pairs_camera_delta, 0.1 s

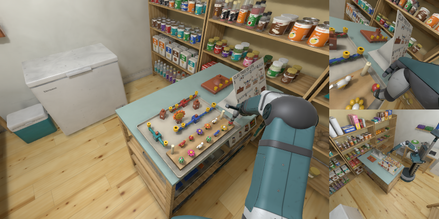R 416 47 930, -13 65 75, 54 -59 60, 27, tips 15 18 124, 15 76 125, 6 44 74. Base. Head 13 44. Camera 782, 0 -71 -70

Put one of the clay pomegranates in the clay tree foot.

position x=+5 y=+5 z=+2 rotation rx=+0.8 ry=+0.9 rz=+1.9 grip=+1 thumb thumb_x=+0 thumb_y=+0 thumb_z=+1 index index_x=+0 index_y=+0 index_z=+0 middle middle_x=+0 middle_y=+0 middle_z=+0
